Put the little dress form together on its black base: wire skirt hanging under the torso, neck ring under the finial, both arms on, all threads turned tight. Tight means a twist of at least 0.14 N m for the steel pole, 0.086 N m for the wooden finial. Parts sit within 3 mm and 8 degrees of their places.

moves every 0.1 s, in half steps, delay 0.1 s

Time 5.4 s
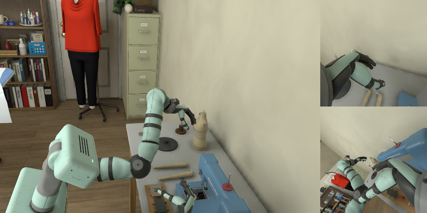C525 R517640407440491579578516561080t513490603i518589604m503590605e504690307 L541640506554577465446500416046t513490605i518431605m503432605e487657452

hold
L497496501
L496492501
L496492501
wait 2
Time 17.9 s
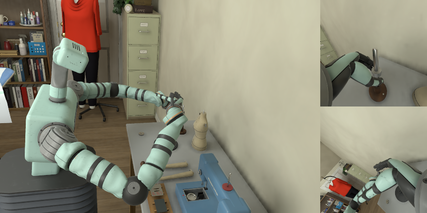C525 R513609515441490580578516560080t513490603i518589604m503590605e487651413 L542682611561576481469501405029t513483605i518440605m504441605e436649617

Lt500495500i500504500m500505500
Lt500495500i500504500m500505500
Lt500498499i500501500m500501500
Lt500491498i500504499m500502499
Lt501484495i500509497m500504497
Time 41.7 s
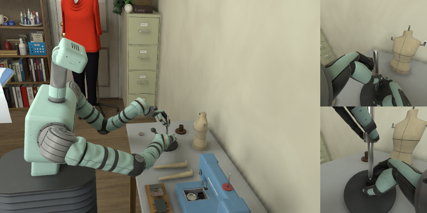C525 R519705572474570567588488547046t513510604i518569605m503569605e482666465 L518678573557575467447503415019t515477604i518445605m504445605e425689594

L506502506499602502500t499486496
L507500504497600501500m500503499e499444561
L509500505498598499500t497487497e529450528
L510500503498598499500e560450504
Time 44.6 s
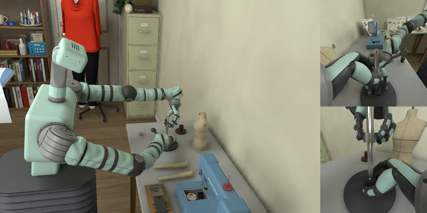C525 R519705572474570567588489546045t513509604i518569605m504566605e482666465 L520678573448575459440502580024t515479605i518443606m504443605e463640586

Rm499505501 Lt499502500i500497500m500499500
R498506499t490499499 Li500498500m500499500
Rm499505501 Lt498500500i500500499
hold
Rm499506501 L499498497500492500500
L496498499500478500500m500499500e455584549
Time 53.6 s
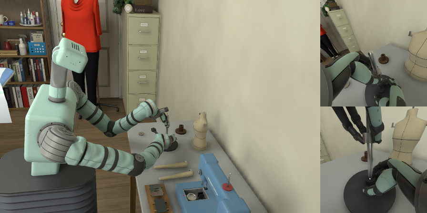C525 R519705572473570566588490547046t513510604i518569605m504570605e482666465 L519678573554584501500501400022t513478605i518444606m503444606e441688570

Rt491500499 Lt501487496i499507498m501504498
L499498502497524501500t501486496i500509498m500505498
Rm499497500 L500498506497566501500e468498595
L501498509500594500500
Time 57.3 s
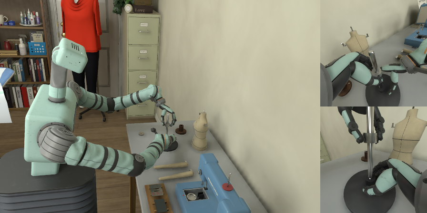C525 R519705572473570566588489547045t513510604i518569605m504568605e482666465 L519678573500585447400499499028t513481605i518441605m503440605e430672608

Rt494496500m498507502 L494500494500396500500e499532470
L496498494501396498500e528534446
L496498494501396498500
L498498493500394500500
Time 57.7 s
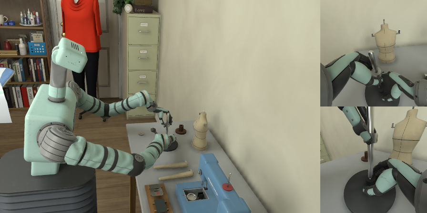C525 R519705572474570566588489547045t513511604i518569605m503568605e482666465 L519678573542584465437500422028t513481605i518441605m503440605e431682598

Rm498508501 L502496492502394501500e566546322
L501498490503418503500
L497502491503460503500t500499499
Rt494495500
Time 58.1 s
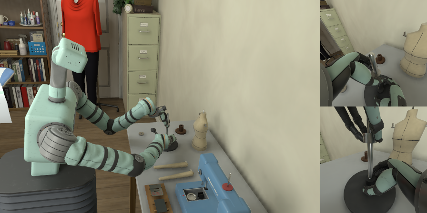C525 R519705572473570567588489547045t513511604i518569605m503568605e482666465 L519678573555583496495498400028t513481605i518441605m503440605e440688572

hold
hold
Rm498508502
L501498498501500503500t500498500i500503500m500503500
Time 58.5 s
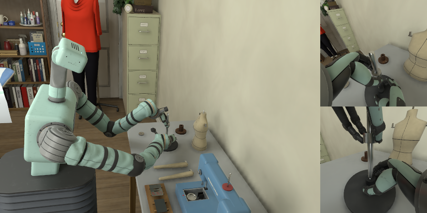C525 R519705572473570566588489547045t513511605i518569605m503569605e482666465 L519678573555584499499500400028t513481604i518441605m503440605e440689570

L501500498t500496500i500505500m500505500
Rt494494499 L499500497i500505500m500505500
Lt500496500i500501500
Lt500501500i500503499m500501499
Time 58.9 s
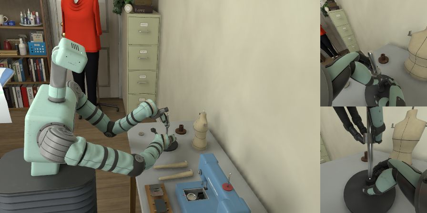C525 R519705572474570567588489547045t513511605i518569605m503568605e482666465 L519678573554584500500500400023t513478604i518443606m503443606e441689569

Rm498509501 Lt500496499i499506498m501503499
L500500500502508501500t501490497i499509497m501505498
L501500503499544502500t501487497i499511497e479500560
Rt495495500 L502498507499582502500m500505498
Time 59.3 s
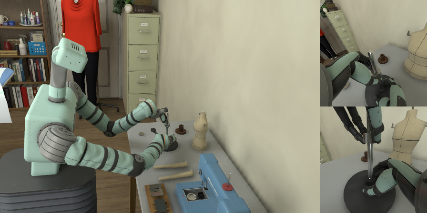C525 R519705572474570567588488547046t513510604i518569605m503568605e482666465 L519678573553585493486500401020t513477604i518444605m504444605e438689575

Rm499510501 L502500507500600500500t501489497
L504500506500606500500
L504500506497608501500t500489497e455456601
Rm499502500 L505500504497606501500
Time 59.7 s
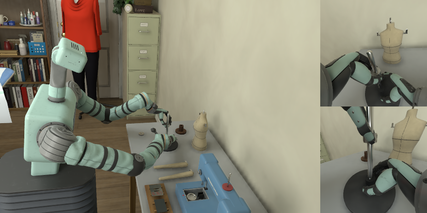C525 R519705572473570566588489547050t514510604i518569605m503576606e482666465 L519679573536585462427501432020t514477604i518445605m503444605e430683597

Rm501494499 L506498502498604499500
Rt493495500m501492499 L508498502496604499500e529462514
Rm501491499 L508498501496604499500e558460489
Rm500493499 L507498498498604499500e580446473
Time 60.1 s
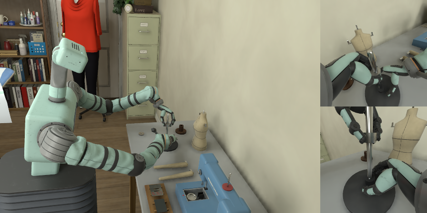C525 R520705572473570566588489547049t514509605i518569605m504573606e482666465 L519679573498585447400499504020t514477604i518446605m503445604e429674607

Rm500493499 L508498496498606499500t499488497i500508498m500503500
L506496496498598499500
Rt492496499 L503496497501560498500
Rm499495499 L501496498501522498500
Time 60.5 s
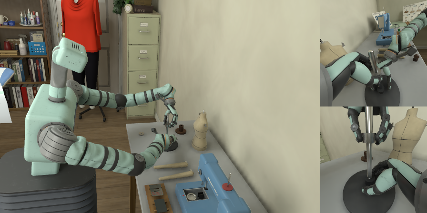C525 R520705572473570566588489547047t514509605i518569605m504570605e482665465 L519679573463584460427501569020t514478604i518446605m503445605e448660600

Rm499495500
hold
Rt492497499m499494500 Lt498492498i500505499m500501500
Lt499497500i500502500
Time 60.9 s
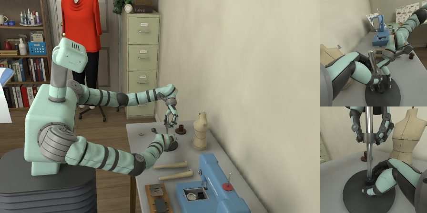C525 R520705572473570566588489547047t514509605i518569605m504569605e482666465 L519679573462584462431501572020t514478604i518446605m503445605e451657598

Lt500501500i500499500m500499500
Lt500501500m500499500
Rt492498500 Lt500502500i500498500m500498500
Rt492499500 Lt500502500i500498500m500497500
Lt500502500i500498500
Rt492499499 Li500497500m500498500
Lt499500500
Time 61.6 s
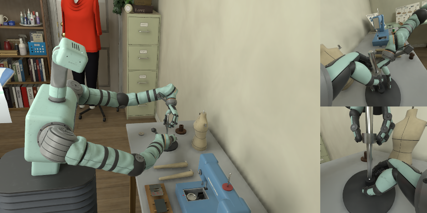C525 R520705572474570566588489547047t514509605i518569605m503569605e482666465 L520678573462584462431501572027t514482605i518442606m503442605e451657598

Rt492500499 Li499499500
hold
Lm501499500
L498498499502494501500
Rt492501499 L497498501502456501500
L494498504499416502500e418574547
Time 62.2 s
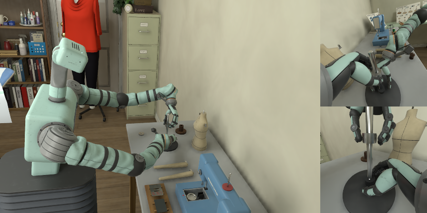C525 R520705572474570567588489546048t514508604i518569605m503569605e482666465 L520678573463585462429501571028t513481605i517441606m504440605e450657598

Rt492502500 L490498505498398499500
L489498503498396499500e412560533
L490498499498396499500e431544518
Rt492502499m500494499 L491498495500396500500e458536501
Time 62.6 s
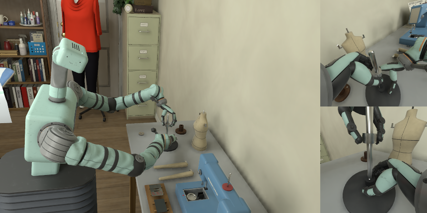C525 R520705572474570567588489546047t514509605i518569605m503569605e482666464 L519679573495585447400499508029t513481605i517441606m504440605e432671608

Rt492502499 L492498493500396500500e487532481
Rm500493499 L494498494500396500500e515532459
L494498494500396500500e540536429
L496498492500394500500e557544394
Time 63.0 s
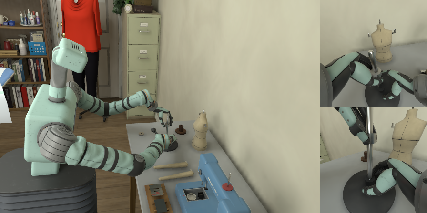C525 R520705572474570566588489547047t514509604i518569605m503569605e482666465 L519678573534584458424499435029t513481605i517441606m504440605e427679605

Rt492503499 L499496491501394498500e565550344
L499496489502402501500e559538322
Rm500493499 L497500489503438503500
Rt492503500m500492499
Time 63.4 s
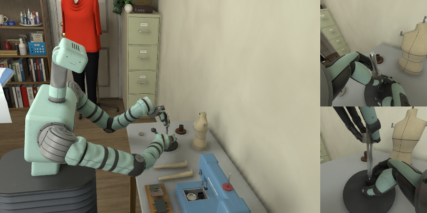C525 R520705572474570567588489547047t514509604i518569605m504569605e482666465 L519678573555583495495497400029t513482605i517441606m504440605e440689570

Rt491504500
hold
hold
Rm499496500
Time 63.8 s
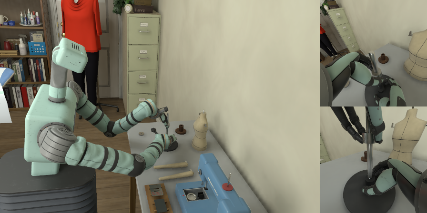C525 R519705572473570566588489547044t513510605i518569605m504565605e482666465 L518678573555584499500499400029t513482605i517441606m504440605e440689570

Rm499497500 L500498500502498501500t500494500i500507500m500505500
Rt492502499m499498500 L500500500
Rm499499500 Lt500494500i500507500m500506500
Lt500499500i500504499m500501500
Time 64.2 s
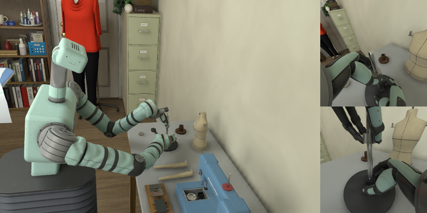C525 R519705572473570566588489547044t513510605i518569605m504565605e482666465 L519678573554584500501500400022t513478605i518444606m504443606e441689569

Rm499500500 Lt500493498i500507498m500502499
Rm499501500 Lt500488496i500510496m500503498
Rm499501501 L502498501500524500500t501485495i499512496m500505498
Rm499502501 L503498505500566500500t501486496e468496595
Rt493501499 L501498509500594500500
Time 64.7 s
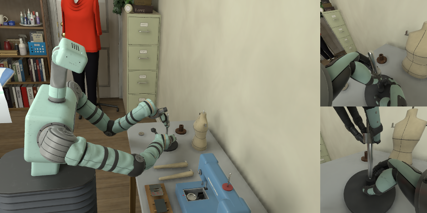C525 R519705572473570566588489547044t513511605i518569605m504566605e482666465 L519678573554584493487500401020t512477604i518445606m504444605e440689573

Rm498503501 L502500507499604502500
L503500505499608502500i500511497
Rm499504501 L505500504497608501500
L507500504498606499500e485460552
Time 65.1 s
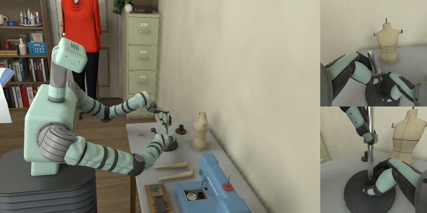C525 R519705572474570566588489547044t513510604i518569605m503566605e482666465 L519679573532585458421500439020t513477604i518445606m504444605e429682600

Rm499505502 L508498502498604499500e514464523
Rt494501500m499506502 L508498501498604499500e543460503
L508498501496606499500e568452484
Rt494500500m499507502 L509498499498606499500e590438468
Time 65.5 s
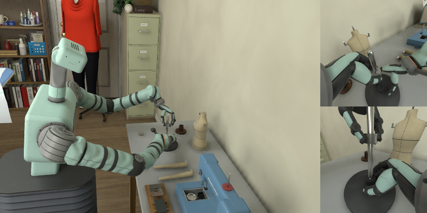C525 R519705572474570566588489547044t513511604i518569605m503566605e482666465 L519679573492585447401499513020t513477604i518445606m504444605e431673607

L508498496500604500500e604418449
Rm499508502 L506496496500580500500
L501496496500540500500
Rm499509501
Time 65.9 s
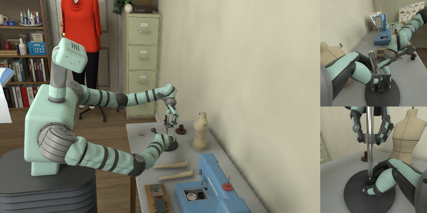C525 R519705572473570566588489547044t513511605i518569605m504566605e482666465 L519678573461584462431500572020t514478604i518446606m504445605e451657598

R497506501m498510501
hold
Rt494499499m499508501 Lt500493498i500505498m500502499
Rm499505501 L500498500t500499500i500501500m500501500
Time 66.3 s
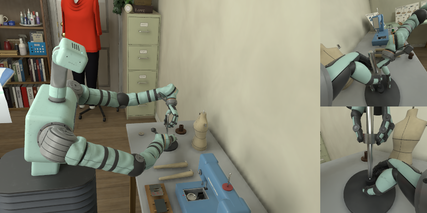C525 R519705572473570566588489547048t513510605i518569605m503573606e482666465 L519678573461584463431500572020t513478604i518446606m504445605e452656597

Rm500502501 Lt500501500i500499500m500499500
R498508499m500500501 Lt500501500i500498500m500498500
Rm500499500 Lt500502500i500498500m500497500
Rm500498500 Lt500502500i500497500m500497500
Rm500497500 Lt500502500
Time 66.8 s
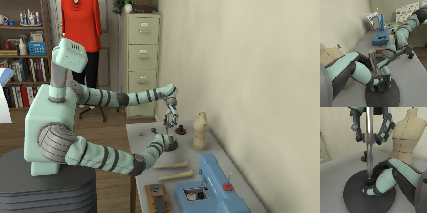C525 R519705572473570566588489547049t514509604i518569605m503574606e482666465 L520678573461584463431500572026t513481605i518442606m503442605e452656597

Rt493501500m500496500 Lt500501500i500497500
Rm499495500
Rm499494499
Rm499493499 Li500500499
Rt492502500m500492499
Rm500492499 L497498501500476500500
Rm500492499 L495498503500432500500t499499500
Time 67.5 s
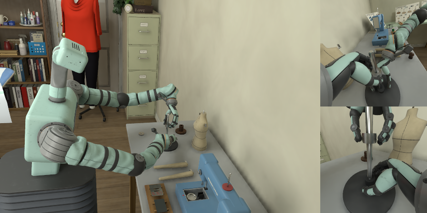C525 R520705572473570566588489547048t514509605i518569605m504572606e482666465 L520678573462584462429500571029t513482605i518440605m503441605e452656597

Rm499492499 L491498503500404500500
Rm499492499 L489498503501396498500e405568541
Rt492503499m499492499 L489498501499394497500e421556523
L490498497498394499500e443542509
